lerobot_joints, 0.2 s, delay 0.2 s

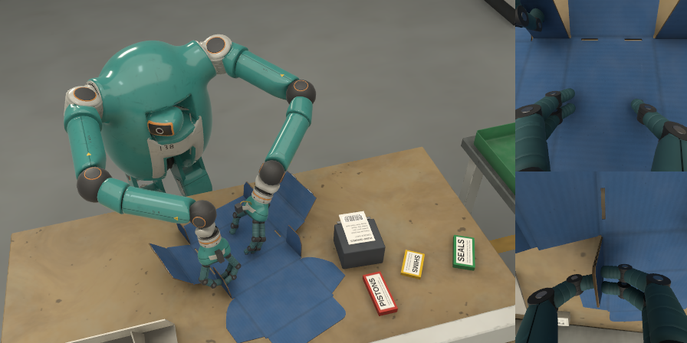R joints 91 40 -76 67 78 -73 -43, 640 -139 893, 26 0 -97, -1 100 0, 0, tips 0 -11 130, 12 7 131, -12 6 131. L joints 87 43 -80 84 103 -49 50, 529 -8 871, 6 -54 -84, -100 0 -7, 80, tips 0 52 144, 12 -45 147, -12 -45 145. Torso joints 467. Base. Camera 1487 -505 2180, -62 37 -69, 55 83 -5
{"right_j1.pos": 91.1, "right_j2.pos": 40.3, "right_j3.pos": -75.9, "right_j4.pos": 66.9, "right_j5.pos": 77.8, "right_j6.pos": -72.9, "right_j7.pos": -42.7, "right_grip.pos": 0, "right_thumb_x.pos": 0.0, "right_thumb_y.pos": -10.5, "right_thumb_z.pos": 129.9, "right_index_x.pos": 11.5, "right_index_y.pos": 6.9, "right_index_z.pos": 131.2, "right_middle_x.pos": -11.5, "right_middle_y.pos": 6.4, "right_middle_z.pos": 130.8, "left_j1.pos": 86.7, "left_j2.pos": 43.1, "left_j3.pos": -79.7, "left_j4.pos": 83.5, "left_j5.pos": 102.6, "left_j6.pos": -48.8, "left_j7.pos": 49.7, "left_grip.pos": 63, "left_thumb_x.pos": 0.0, "left_thumb_y.pos": 52.0, "left_thumb_z.pos": 144.4, "left_index_x.pos": 11.5, "left_index_y.pos": -45.2, "left_index_z.pos": 146.6, "left_middle_x.pos": -11.5, "left_middle_y.pos": -44.9, "left_middle_z.pos": 145.2, "t1.pos": 467.4, "forward.pos": 0.0, "left.pos": 0.0, "turn_left.pos": 0.0}

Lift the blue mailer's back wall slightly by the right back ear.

{"right_j1.pos": 91.2, "right_j2.pos": 41.4, "right_j3.pos": -75.8, "right_j4.pos": 69.0, "right_j5.pos": 77.2, "right_j6.pos": -72.9, "right_j7.pos": -41.4, "right_grip.pos": 0, "right_thumb_x.pos": 0.0, "right_thumb_y.pos": 2.5, "right_thumb_z.pos": 120.7, "right_index_x.pos": 11.5, "right_index_y.pos": -3.8, "right_index_z.pos": 123.6, "right_middle_x.pos": -11.5, "right_middle_y.pos": -4.4, "right_middle_z.pos": 124.2, "left_j1.pos": 86.2, "left_j2.pos": 42.3, "left_j3.pos": -80.5, "left_j4.pos": 83.2, "left_j5.pos": 101.3, "left_j6.pos": -47.8, "left_j7.pos": 50.2, "left_grip.pos": 60, "left_thumb_x.pos": 0.0, "left_thumb_y.pos": 47.7, "left_thumb_z.pos": 145.2, "left_index_x.pos": 11.5, "left_index_y.pos": -45.3, "left_index_z.pos": 146.5, "left_middle_x.pos": -11.5, "left_middle_y.pos": -45.8, "left_middle_z.pos": 146.2, "t1.pos": 466.5, "forward.pos": 0.0, "left.pos": 0.0, "turn_left.pos": 0.0}
